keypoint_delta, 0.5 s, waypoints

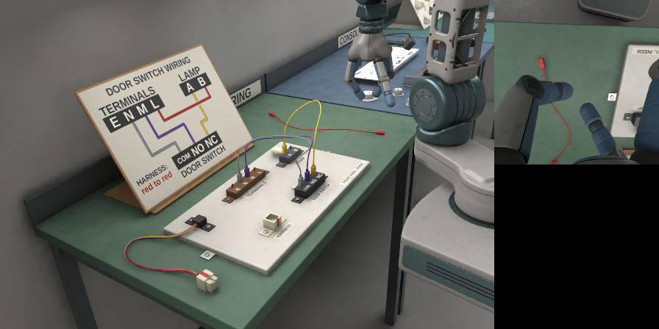R 284 447 1193, 0 100 -1, -98 0 -20, 20, tips 0 -20 157, 124 0 138, 0 19 157, -124 0 138. Base. Camera 601, -4 47 88, 100 8 0

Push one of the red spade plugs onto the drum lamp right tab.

R542563558479499523521499478t500499500i500500500m500501500r500500500 B500500500
